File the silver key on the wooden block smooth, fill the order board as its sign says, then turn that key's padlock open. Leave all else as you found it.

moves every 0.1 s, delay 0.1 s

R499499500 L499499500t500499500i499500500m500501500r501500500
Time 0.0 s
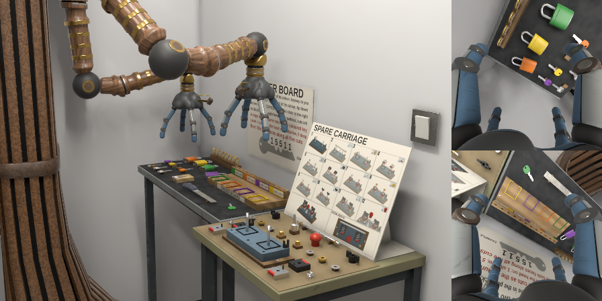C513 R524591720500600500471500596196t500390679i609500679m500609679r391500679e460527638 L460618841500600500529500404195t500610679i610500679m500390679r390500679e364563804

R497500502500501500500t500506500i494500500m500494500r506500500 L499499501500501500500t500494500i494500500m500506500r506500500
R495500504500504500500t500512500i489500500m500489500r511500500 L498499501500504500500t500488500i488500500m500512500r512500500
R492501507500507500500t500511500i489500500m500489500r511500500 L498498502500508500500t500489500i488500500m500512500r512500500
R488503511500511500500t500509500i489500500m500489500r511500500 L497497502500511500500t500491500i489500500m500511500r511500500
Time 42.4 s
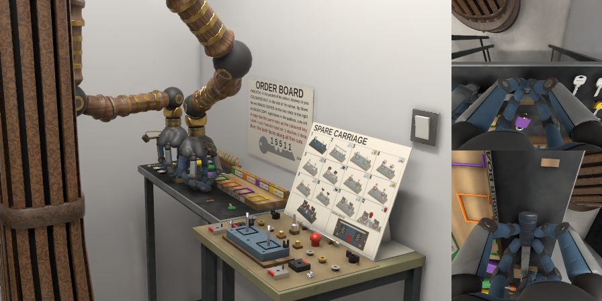C513 R477643736505600504403504524036t500469676i527507676m504525676r476493675e504527644 L453641763501600500405501530010t500510679i512499679m500480679r479501679e377562691

R488501520
R497500502
R506499484e511500491
R512499475
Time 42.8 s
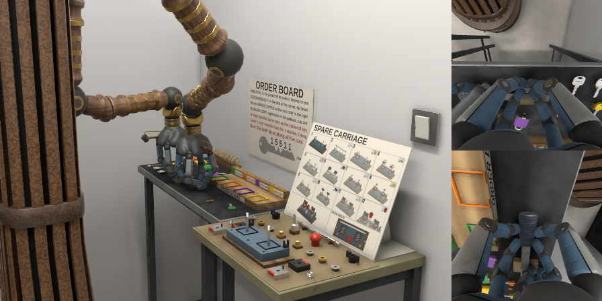C513 R474643740505600504403503524036t500470676i526507676m504525676r476493675e501526648 L452641764501600499405501530010t500510678i512499679m500480679r479501679e377563691

R512498477
R502500494
R492501512
R486501522
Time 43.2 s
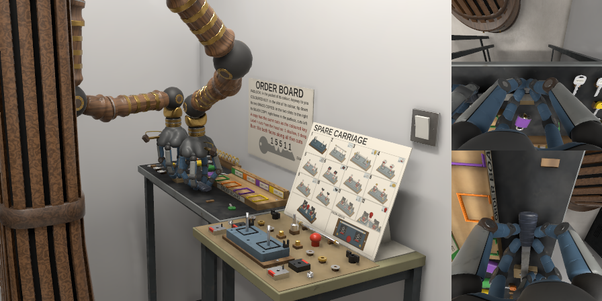C513 R477643736505600504403504524036t500469676i527507676m504525676r476493675e504527644 L453641763501600500405501530010t500510679i512499679m500480679r479501679e377563691

R487500520
R497499503
R506499485
R512499475t501519489i481477489
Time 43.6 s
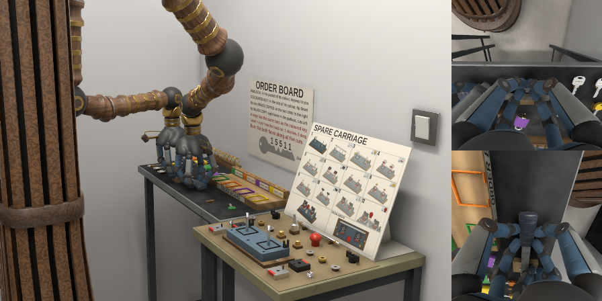C513 R474643741505600504403503524036t500470676i526507676m504525676r476493675e499526649 L452641764502600499405502530010t500510678i512499679m500480679r479501679e377563691

R512499476e514500486
R503499493
R493500513
R487501522
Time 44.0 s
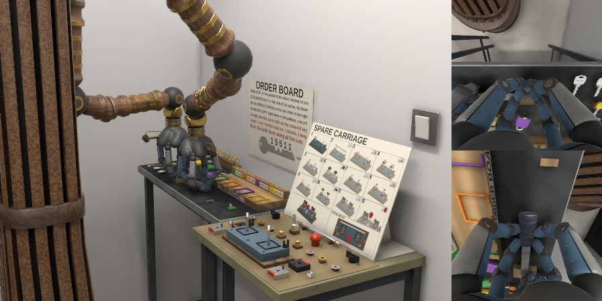C513 R477643736505600504403504524036t500470676i526507676m504525676r476493675e504527644 L453641763501600500405501530010t500510679i512499679m500480679r479501679e377563691

R488500520
R497499502
R506499484
R512499475
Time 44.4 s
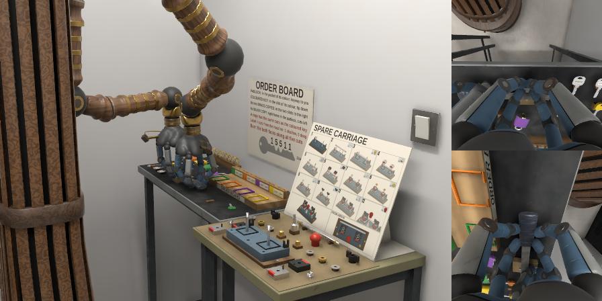C513 R474643740505600504403504524036t500470676i526507676m504525676r476493675e500527647 L452641764501600499405502530010t500510678i512499679m500480679r479501679e377563691

R512498477
R503499494
R492501513e487494521
R486501523e481492530
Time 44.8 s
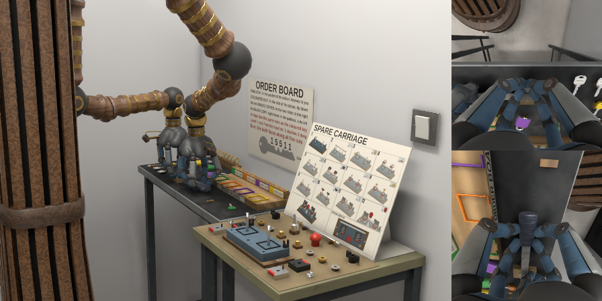C513 R476643737505600504403504524036t500469676i527507676m504525676r476493675e502527646 L453641763501600500405501530010t500510679i512499679m500480679r479501679e377563691

R488500521 Lt500488493i481501488m500519489r519499489
R497499502 Lt500490494i483501490m500517491r516499491
R506498484 Lt500488493i481501488m500519489r519499489
R512499475 Lt500487492i479501486m500521487r520499488
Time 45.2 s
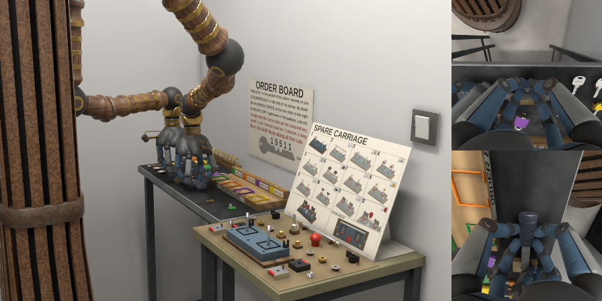C513 R474643740505600504403504524036t500470676i526507676m504525676r476493675e501527647 L452641764501600499405501530010t500510679i512499679m500480679r479501679e377563691

R513499475 Lt500486492i478501486m500522487r521499488
R507499484
hold
R499500499
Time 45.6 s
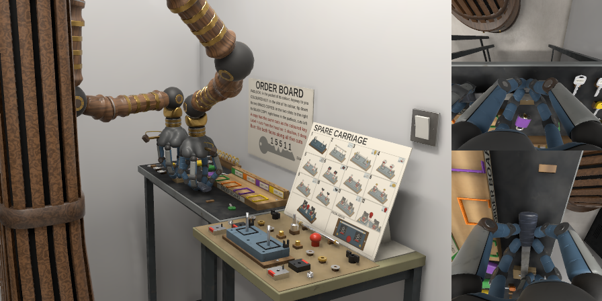C513 R478643733505600504403504524036t500470676i526507676m504525676r476493675e505528641 L453641763501600500405501530010t500510679i512499679m500480679r479501679e377563691

hold
R499499500
R495500508
R490501517
